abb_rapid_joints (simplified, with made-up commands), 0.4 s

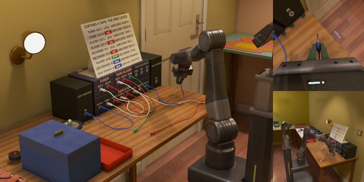R joints 27 23 87 -8 41 15, 515 -330 882, 40 -30 -87, -61 -79 0, 13. Torso joints 242. Base. Camera -775 1728 1738, 58 -74 -35, -79 -62 -1
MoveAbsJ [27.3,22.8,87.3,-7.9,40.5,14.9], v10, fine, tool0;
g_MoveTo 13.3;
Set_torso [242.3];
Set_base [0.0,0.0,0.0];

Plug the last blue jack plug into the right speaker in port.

MoveAbsJ [29.4,27.4,77.7,6.2,45.4,-12.0], v150, fine, tool0;
g_MoveTo 0.3;
Set_base [0.1,0.0,0.0];
